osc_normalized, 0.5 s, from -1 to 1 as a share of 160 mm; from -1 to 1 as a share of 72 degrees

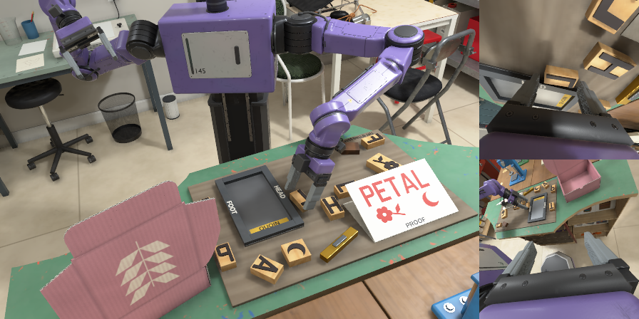R 294 -298 319, 50 55 -67, 58 -79 -22, 94. L 493 255 41, 22 -32 -92, 82 58 0, 74. Base. Camera 1216 276 738, -77 -17 -62, -15 98 -10

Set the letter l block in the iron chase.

[0.000, 0.000, 0.000, 0.000, 0.000, 0.000, -1.00, 0.001, 0.000, -0.004, 0.000, 0.000, 0.000, -0.06, 0.000, 0.000, 0.000]
